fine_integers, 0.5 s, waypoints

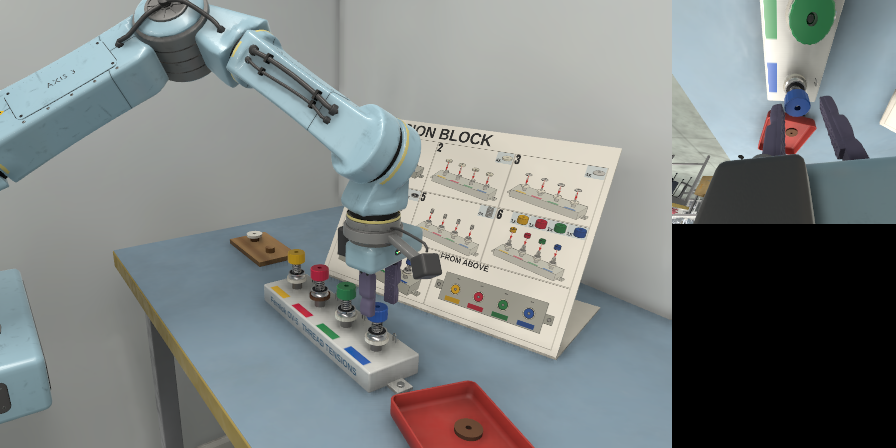R 533 -310 100, 0 0 -100, 97 25 0, 36. Camera 161 -805 427, 51 79 -34, 84 -54 0
53325,-31031,9977,-19175,-24854,25,3611

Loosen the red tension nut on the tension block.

53125,-24656,12741,-17745,-25864,0,3611
